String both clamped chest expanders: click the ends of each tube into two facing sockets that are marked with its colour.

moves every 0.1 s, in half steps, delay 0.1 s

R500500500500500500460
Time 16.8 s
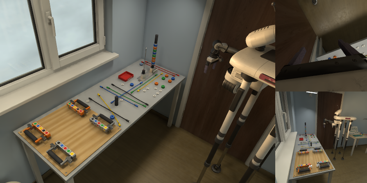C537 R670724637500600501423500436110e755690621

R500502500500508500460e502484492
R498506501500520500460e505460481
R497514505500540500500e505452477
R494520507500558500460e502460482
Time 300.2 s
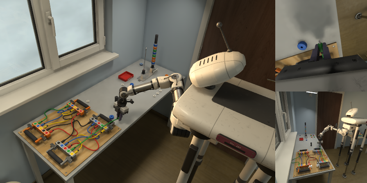C537 R487779532490599490572500431012e578691540

R478452480523482481500
R458458461521484482500
R437470442515488487500
R420484428
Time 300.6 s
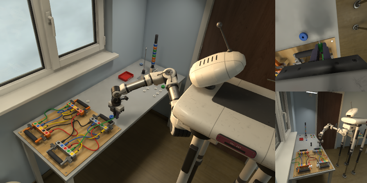C537 R482772527501600502579500438012e567683537

R413494422502496499500
R412500418
R414504418
R419518426
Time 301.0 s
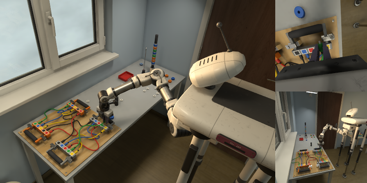C537 R465771512503600504580500440012e547682533

R431536437
R458552461
R483552486
R500536500
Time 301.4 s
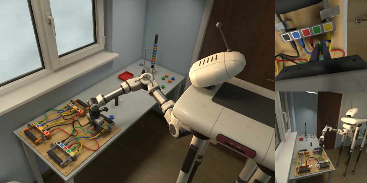C537 R453778501503600504580500440012e531688527

hold
hold
hold
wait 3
R504506507500500502500
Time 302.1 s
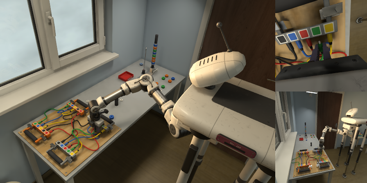C537 R453781501503600504580500440012e531690527

R510512517497500503500
R514512520
R512506517
R510502517500500498500
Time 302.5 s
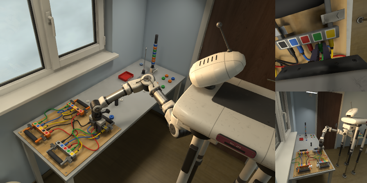C537 R455783504501600502580500440012e534691529

R511502521
R510502519503500497500
R509502516
hold
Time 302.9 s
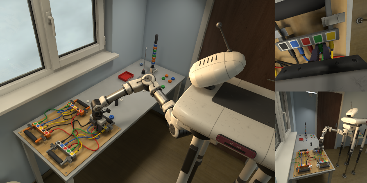C537 R456783505502600502580500440012e534691529

hold
R511502523
R517502531505502497500
R520502536
R520502536
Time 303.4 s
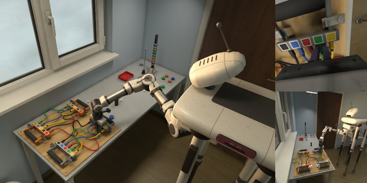C537 R457783506502600502580500440012e535691530

R520502536507500496500
R519502533
R513502524505502497500
R507500514
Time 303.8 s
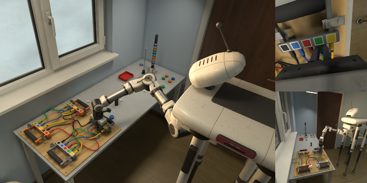C537 R457783506501600502580500440012e536691530

R501500504502502499500e498504500
R497500497500500500500e496506499
R497500497e496506499
R499500498
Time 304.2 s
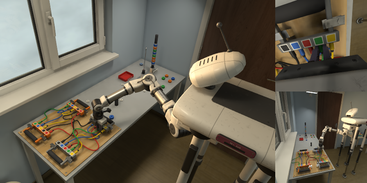C537 R457783506501600502580500440012e536692530

hold
hold
R499500498500500500510
R497500495500500500509
R497500495
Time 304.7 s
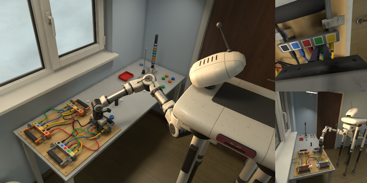C537 R457783506502600502580500440012e536692530

hold
hold
hold
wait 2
R500476500
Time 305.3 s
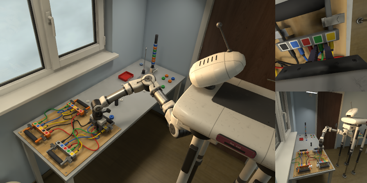C537 R456783505501600502580500440021e535692530

R500448498500500500519
R508414492
R521398480
R538394470498502501500
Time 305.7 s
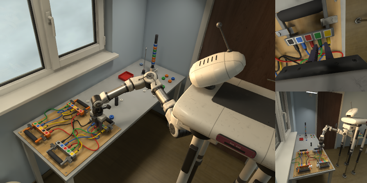C537 R458768503501600502580500440024e539683529

R552400461
R561406457e559460510
R559410456498498500500e555478513
R549426464e544494512
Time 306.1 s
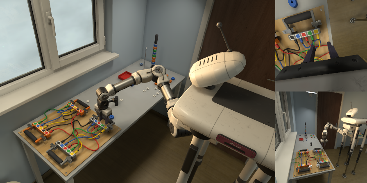C537 R468751496500600502580501439040e547674530

R537446474496500499500e530510513
R520472484e516518512
R507490496e503510505
R500500498500500500500e500502500
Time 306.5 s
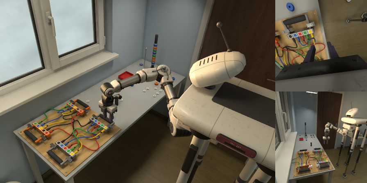C537 R474741492500600500580500440040e554675533

Re500502500
R500500500
hold
hold
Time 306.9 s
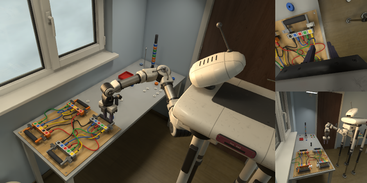C537 R474741492500600500580500440040e554675533

hold
hold
hold
hold
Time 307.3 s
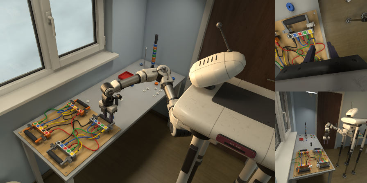C537 R474741492500600500580500440040e554675533

hold
hold
hold
hold
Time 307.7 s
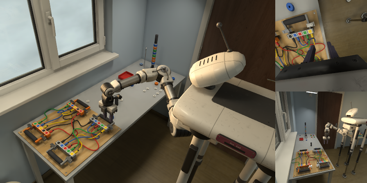C537 R474741492500600500580500440040e554675533

done
